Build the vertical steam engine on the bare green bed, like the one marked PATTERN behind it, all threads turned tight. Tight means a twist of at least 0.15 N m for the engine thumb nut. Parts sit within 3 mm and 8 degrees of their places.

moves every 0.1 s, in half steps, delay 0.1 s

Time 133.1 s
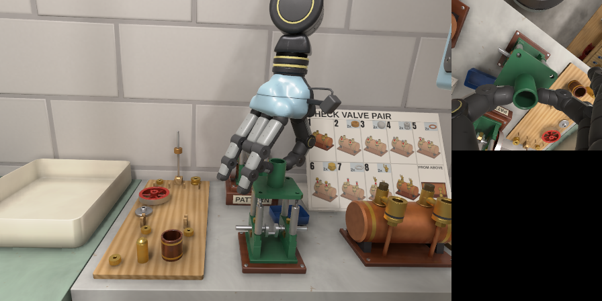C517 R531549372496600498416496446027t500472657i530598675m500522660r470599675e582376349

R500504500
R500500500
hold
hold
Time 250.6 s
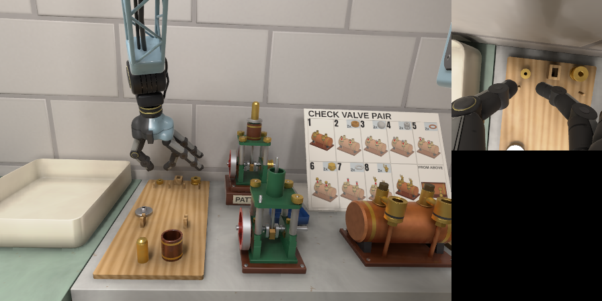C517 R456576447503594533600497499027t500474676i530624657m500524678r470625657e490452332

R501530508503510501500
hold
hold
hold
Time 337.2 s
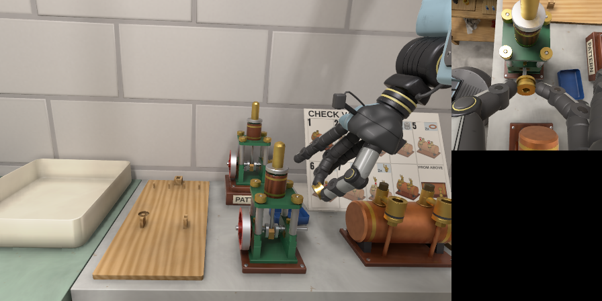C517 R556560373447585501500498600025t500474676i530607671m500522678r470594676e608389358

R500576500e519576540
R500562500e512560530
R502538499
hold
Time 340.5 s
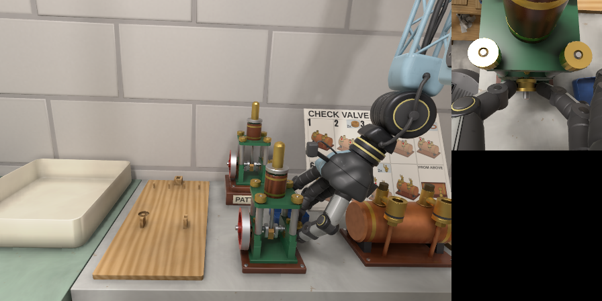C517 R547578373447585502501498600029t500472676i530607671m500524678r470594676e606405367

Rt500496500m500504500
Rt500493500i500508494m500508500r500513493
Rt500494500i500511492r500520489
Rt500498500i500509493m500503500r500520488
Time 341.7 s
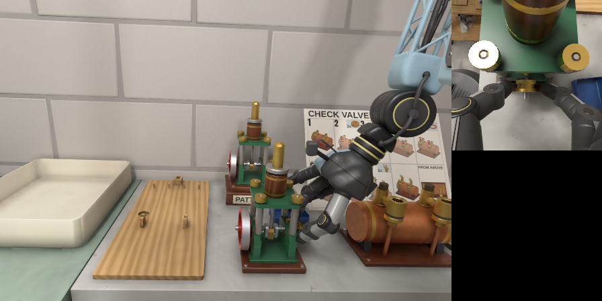C517 R547577373447585502501498600041t500466676i530625657m500531678r470624658e606404366

R508442493t500498500m500502500
R522426484t500494500m500506500
R534424476t500491500m500509500
R547426468t500492500m500508500
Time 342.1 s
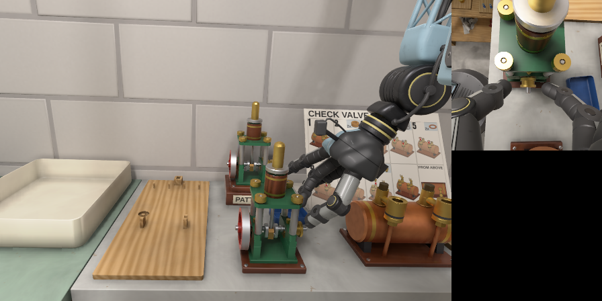C517 R551563370447585502501498600051t500462676i530625657m500536678r470623658e608390358

R551430463
R552436465
R545444469
R534456474
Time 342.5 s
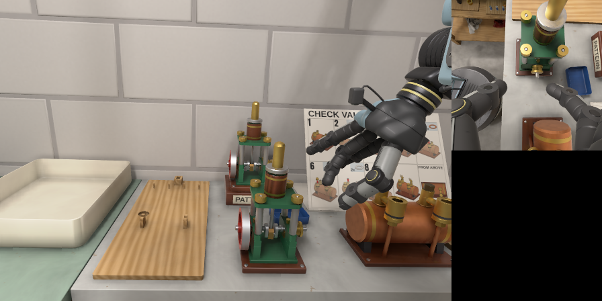C517 R561549363447585503501497600060t500457676i530625657m500541678r470623658e612376347

R524470482
R514486491
hold
hold
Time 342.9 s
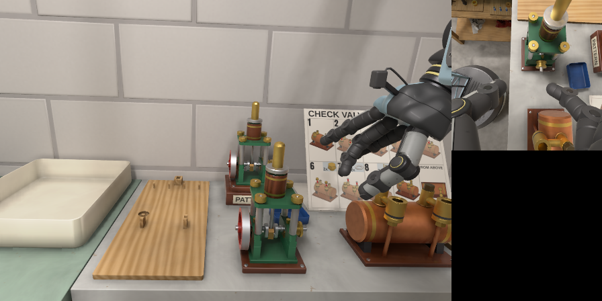C517 R565545360447585502501498600060t500457676i530625657m500541678r470623658e612372343

hold
hold
hold
hold
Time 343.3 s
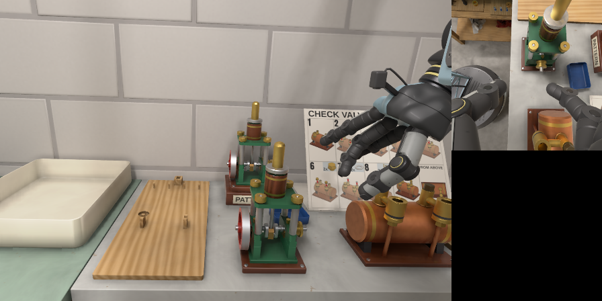C517 R564545361447585502501498600060t500457676i530625657m500541678r470623658e612372343

hold
hold
hold
hold
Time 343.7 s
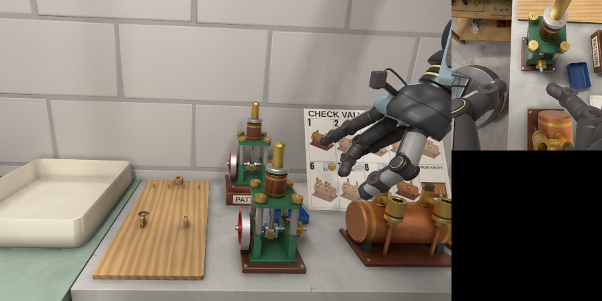C517 R564545361447585502501498600060t500457676i530625657m500541678r470623658e612372343

hold
hold
hold
hold
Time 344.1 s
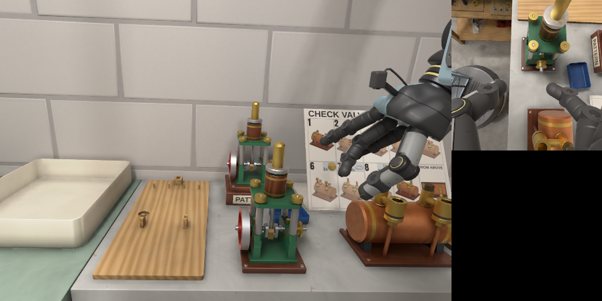C517 R564545361447585502501498600060t500457676i530625657m500541678r470623658e612372343

done
